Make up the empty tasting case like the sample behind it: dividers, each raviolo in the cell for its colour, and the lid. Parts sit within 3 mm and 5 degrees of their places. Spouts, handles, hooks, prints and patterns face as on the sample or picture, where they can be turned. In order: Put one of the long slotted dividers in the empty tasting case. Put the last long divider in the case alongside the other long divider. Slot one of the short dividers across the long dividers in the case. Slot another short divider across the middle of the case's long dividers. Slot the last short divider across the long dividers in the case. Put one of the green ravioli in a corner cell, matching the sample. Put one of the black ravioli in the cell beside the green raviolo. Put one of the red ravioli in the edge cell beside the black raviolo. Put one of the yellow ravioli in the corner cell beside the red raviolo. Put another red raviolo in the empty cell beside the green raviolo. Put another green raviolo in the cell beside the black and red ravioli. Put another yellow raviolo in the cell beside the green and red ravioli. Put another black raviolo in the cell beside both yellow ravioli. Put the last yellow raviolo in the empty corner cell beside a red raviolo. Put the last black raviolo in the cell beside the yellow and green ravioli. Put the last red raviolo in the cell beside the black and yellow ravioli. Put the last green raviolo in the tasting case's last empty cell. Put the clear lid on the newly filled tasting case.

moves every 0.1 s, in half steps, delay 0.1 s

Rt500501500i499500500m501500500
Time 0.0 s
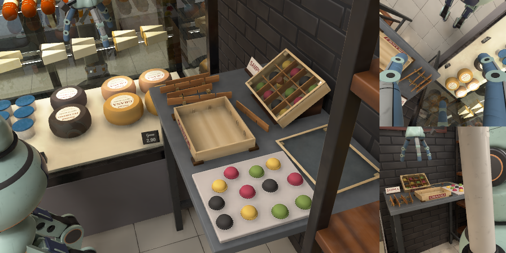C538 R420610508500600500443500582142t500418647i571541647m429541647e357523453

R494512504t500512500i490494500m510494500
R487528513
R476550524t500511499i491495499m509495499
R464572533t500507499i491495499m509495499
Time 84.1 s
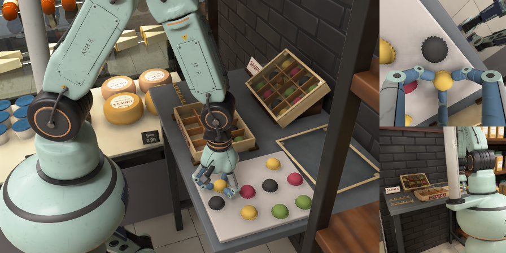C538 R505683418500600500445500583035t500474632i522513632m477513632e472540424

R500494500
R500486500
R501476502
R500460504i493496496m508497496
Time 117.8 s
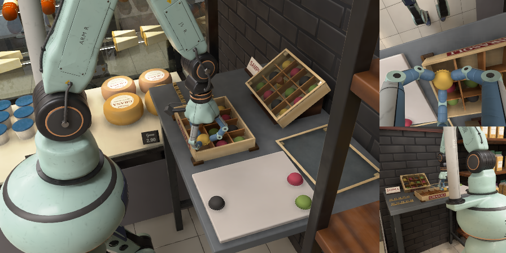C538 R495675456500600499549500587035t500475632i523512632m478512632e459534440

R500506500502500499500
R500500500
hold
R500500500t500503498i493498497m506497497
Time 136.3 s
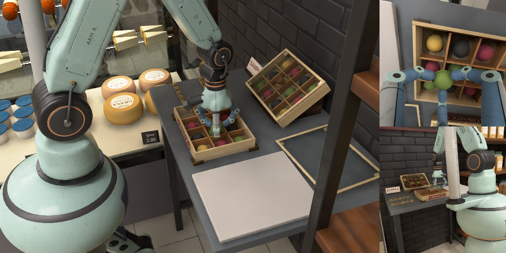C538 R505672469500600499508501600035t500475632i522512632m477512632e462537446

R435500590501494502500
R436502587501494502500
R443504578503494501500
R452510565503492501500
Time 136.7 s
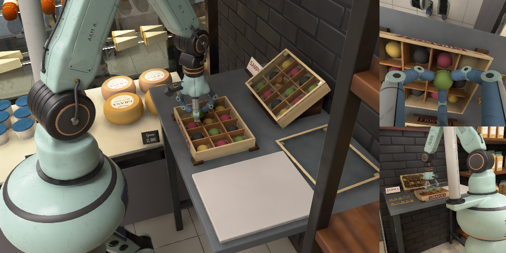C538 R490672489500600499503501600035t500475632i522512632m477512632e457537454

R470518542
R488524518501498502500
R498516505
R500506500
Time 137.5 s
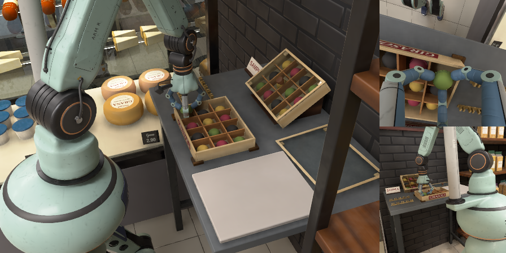C538 R483677498500600500499500600035t500475632i522512632m477512632e457540461

Rt500498500i502501500m498501500
R500496500t500495500i504502500m496502500
R500464500t500492502i510506506m490506506
R503432497t500490506i510506507m491506507
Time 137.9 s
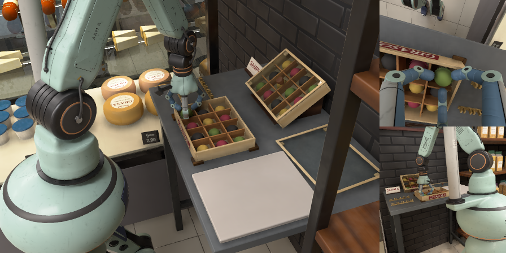C538 R483677498499600500499500600038t500473632i523513633m476513632e457540461

R516428486498504505500t500492507i507504506
R536440478497508512500
R555458467493512518500t500497503
R565472460491516524500t500499500
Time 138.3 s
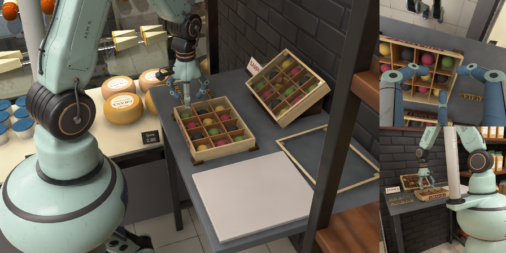C538 R487663495495600499503501600059t500463639i533519639m467519639e453535453

R568480457491518524500
R565482458490518522500t500501499
R555486465488516523500t500501500
R545488474488514523500t500500501
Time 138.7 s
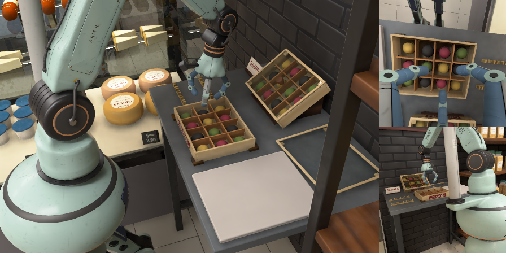C538 R501658486478597494515509599059t500462639i533519640m467519639e462539451

R531492482489510516500
R519496487493508510500t500499500
R508498492
R504500498
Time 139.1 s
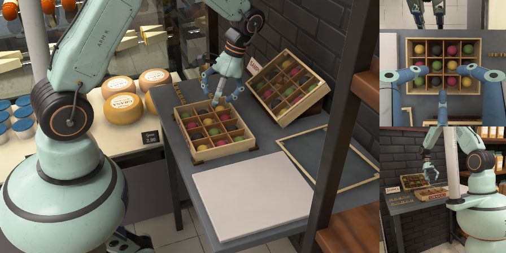C538 R508656482464593490521518596059t500462640i533519640m467519639e471545452

hold
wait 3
Rt500498501i502501501m498501501
Rt500488506i510506506m489506506
Rt500472509i520512508m480512508
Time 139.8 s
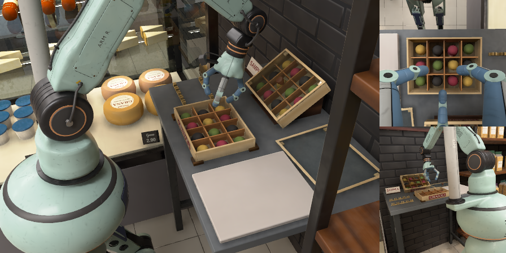C538 R508656481464593490521519596060t500461640i533519640m467519640e471545452

Rt500464506i529517507m471517507
Rt500470501i526515502m474515502
Ri520512499m480512499
Rt500492499
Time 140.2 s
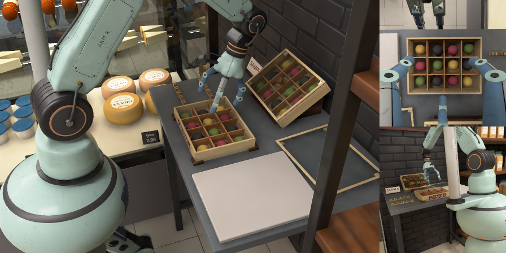C538 R508656481464593490521519596126t500426648i561535649m439535648e471545452

Ri505503499m495503499
hold
hold
hold
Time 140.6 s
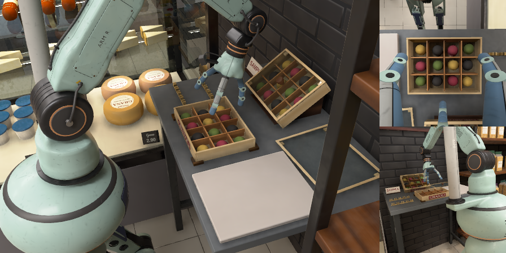C538 R508656481464593490521519596142t500418647i571541647m429541647e471545452

hold
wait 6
R498500501500498500500
R495502502506492499500
R489504505512482497500
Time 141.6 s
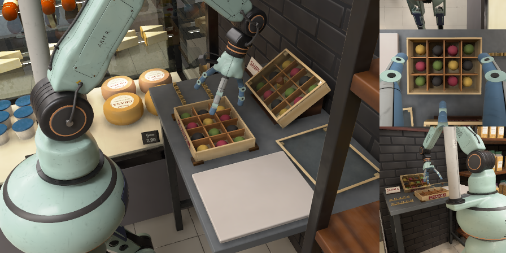C538 R508656482464593490520518596142t500418647i571541647m429541647e471545452

R483506505518474496500
R477510508520468496500
R472514510521466493500
R467514515521466493500
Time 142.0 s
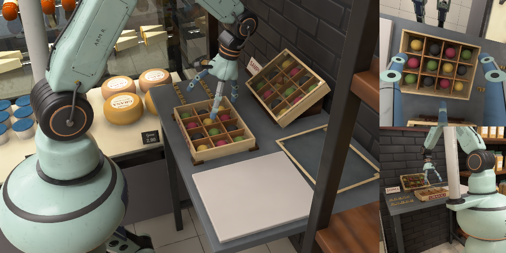C538 R504658483469595496500504600142t500418647i571541647m429541647e468542451

R463516514521466493500
R459518516521466493500
R459518516520464491500
R460518518519464489500
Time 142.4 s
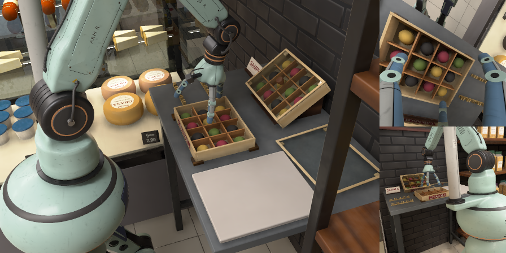C538 R495662487475597504473489596142t500418647i571541647m429541647e463539450

R462518517519466489500
R463518516519466489500
R472524510517464490500
R483528505515466489500
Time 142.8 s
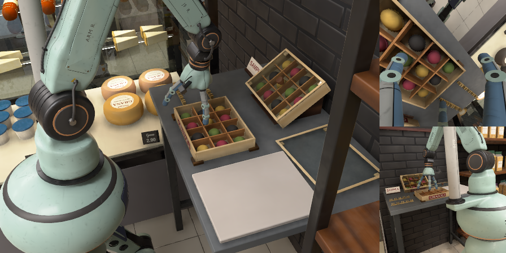C538 R487666490481597512447480583142t500418647i571541647m429541647e458536449

R493528503511474491500
R498526501508484494500
R500522500
R502518499
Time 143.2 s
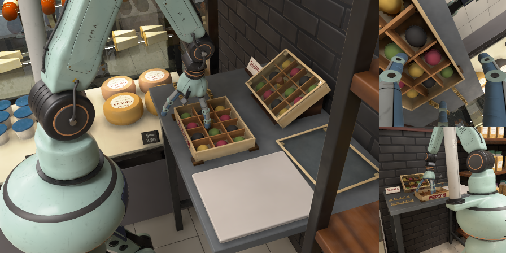C538 R486672491484597516433477571142t500418647i571541647m429541647e459537451

R500514500
R500510500
R502504499
R504500498
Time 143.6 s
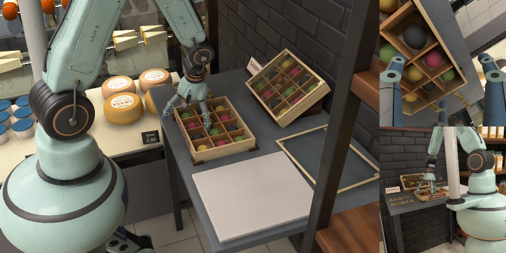C538 R486674491484597516433477571142t500418647i571541647m429541647e461539452

R505500498
R505500498
hold
R500498500
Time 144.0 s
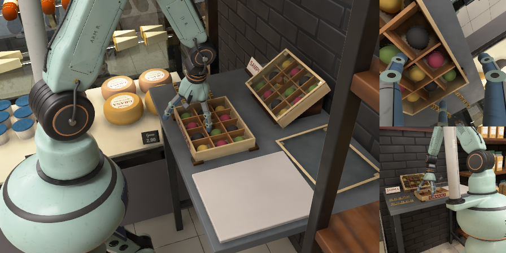C538 R487674490484597516433477571142t500418647i571541647m429541647e462539452

R500492500
R505484502
R526488510
R546496519
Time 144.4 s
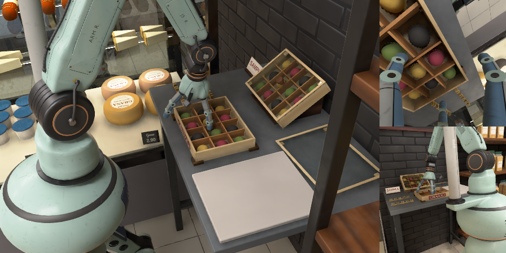C538 R488672491484597516433477571142t500418647i571541647m429541647e461538451

R537506514
R513514505
R500512500
hold
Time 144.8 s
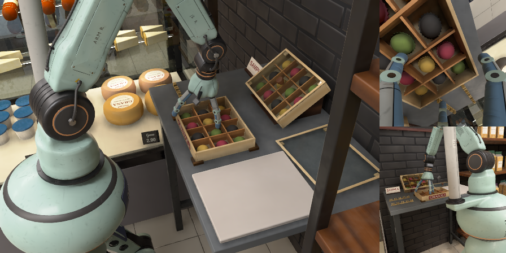C538 R494674493484597516433477571142t500418647i571541647m429541647e465541453

R498502496
R497500493
R497500493
hold
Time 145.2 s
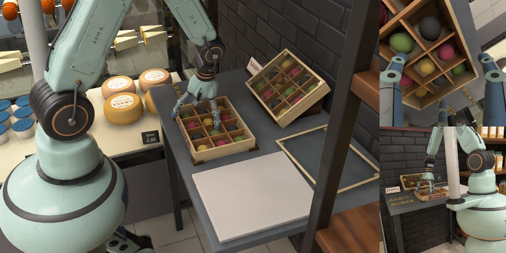C538 R494674492484597516433477571142t500418647i571541647m429541647e465541453

R500494500
R500486500
R500470500
R503458497499500498500
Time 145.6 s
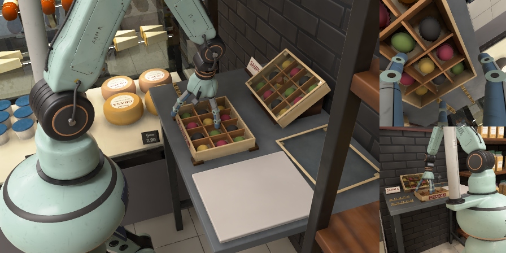C538 R494672492484597516433477571142t500418647i571541647m429541647e464540452

R522460480495500493500
R543464464489500490500
R549468457483500486500
R548472459479500481500
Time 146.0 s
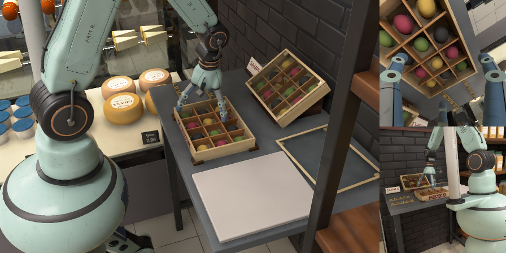C538 R500663487490599511432485572142t500418647i571541647m429541647e459536448

R536478469482500484500
R522486481489500490500
R511492491
hold
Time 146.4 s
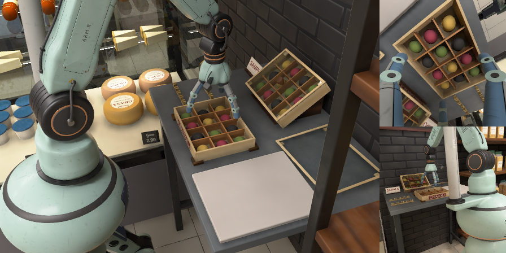C538 R507659481500600500431499573142t500418647i571541647m429541647e457534446

R502500499
hold
R496502500
R479508503509500509500
R460516504518500516500
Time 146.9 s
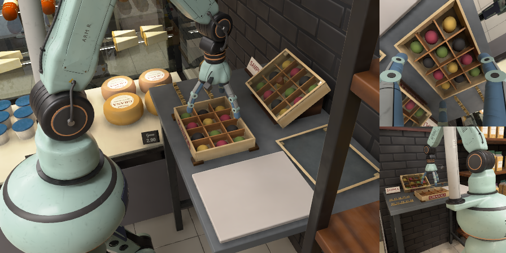C538 R506659480499600501431498572142t500418647i571541647m429541647e457534446

R439524505521500519500
R425532509521500519500
R440542507514500511500
R463552505
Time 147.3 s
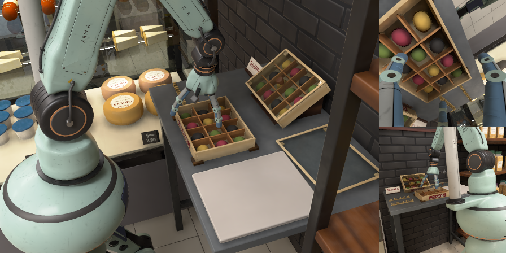C538 R492665482486598516433479571142t500418647i571541647m429541647e457534444

R484546503
R496532500
R500516500
R502504504
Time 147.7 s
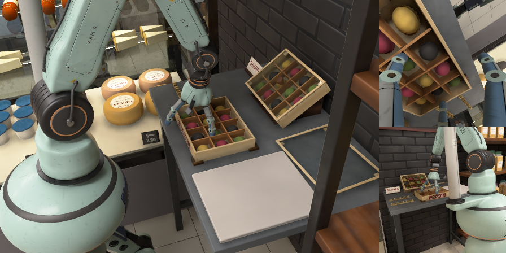C538 R489674483485598516433478571142t500418647i571541647m429541647e462537448

R502500505
hold
R503500501
R501498502
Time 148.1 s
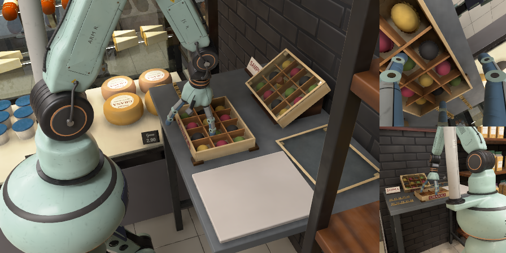C538 R489674483485598516433478571142t500418647i571541647m429541647e462538448

R501492502
R505486502
R528488505
R550498509
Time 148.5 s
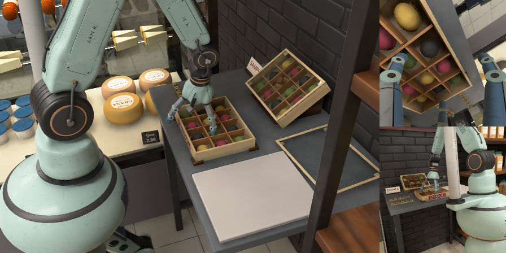C538 R491672484485598516433478571142t500418647i571541647m429541647e461537448

R538510507
R512514503
R501510502500500500500
R498506501
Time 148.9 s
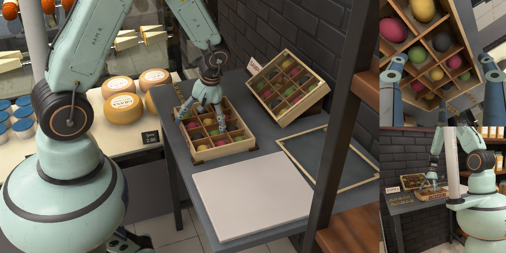C538 R497674485485597516433478571142t500418647i571541647m429541647e465540449

R496502502
R495500502
hold
R498498501
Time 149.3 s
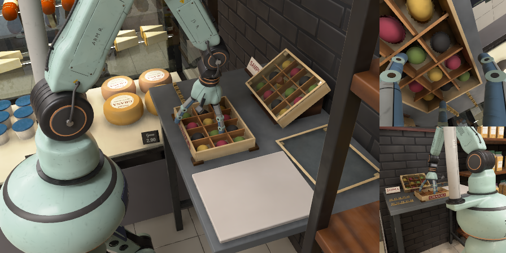C538 R496674485485597516433478571142t500418647i571541647m429541647e466540449

R500494500
R500486500
R500472500
R504458498
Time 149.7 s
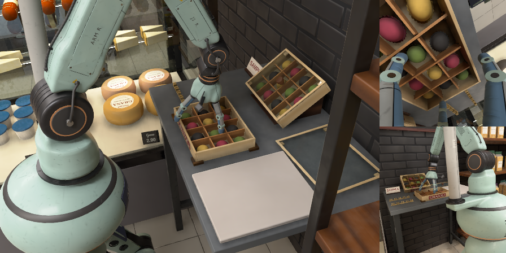C538 R496672485485597516433478571142t500418647i571541647m429541647e465540449

R517458490494500496500
R534464483487500490500
R540468482482500484500
R537472486480500480500
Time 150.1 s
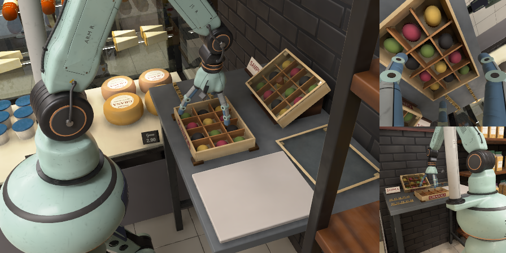C538 R501663483490599510432485572142t500418647i571541647m429541647e460536446

R528478490484500483500
R518484492489500490500
R509492496
hold
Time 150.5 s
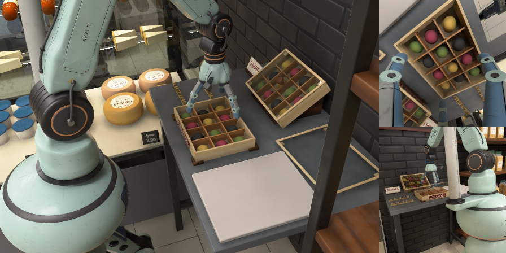C538 R507659480500600500431500573142t500418647i571541647m429541647e457534446

hold
R500500500
hold
R489504500504500505500
R470512502515500513500
R450522505521500519500
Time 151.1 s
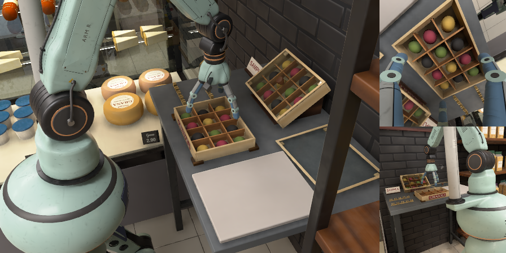C538 R505660481497600503431496572142t500418647i571541647m429541647e457534446

R426530506522498521500
R427540508516500517500
R448550506508500508500
R471550504
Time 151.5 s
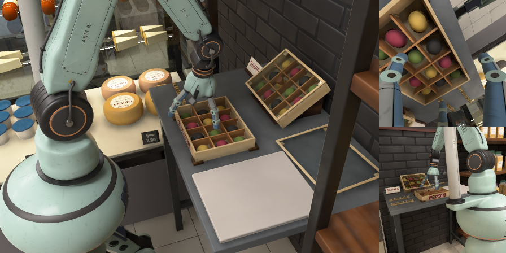C538 R491667482485598516433478571142t500418647i571541647m429541647e458534445

R490540502
R498524501
R501510502
R503502503
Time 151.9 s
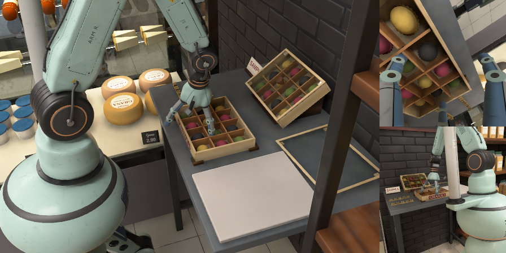C538 R489675483485598516433478571142t500418647i571541647m429541647e462538448

hold
R501500502
hold
R500496500
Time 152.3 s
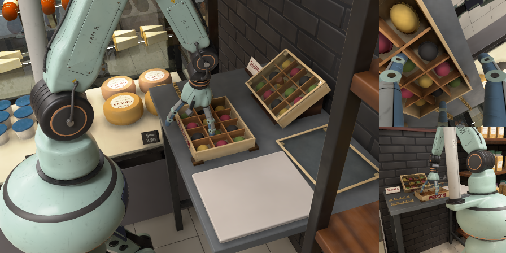C538 R489675483485598516433478571142t500418647i571541647m429541647e462538448

R500488500
R517486503
R546492510
R551502512
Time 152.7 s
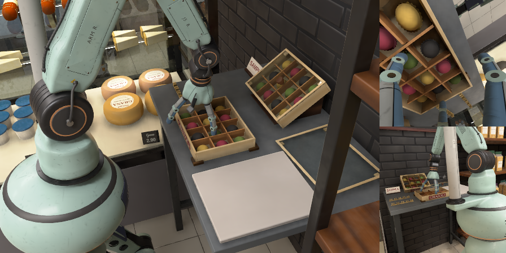C538 R492672484485598516433478571142t500418647i571541647m429541647e462538448

R527512508
R505512502
R500506500
R498502501
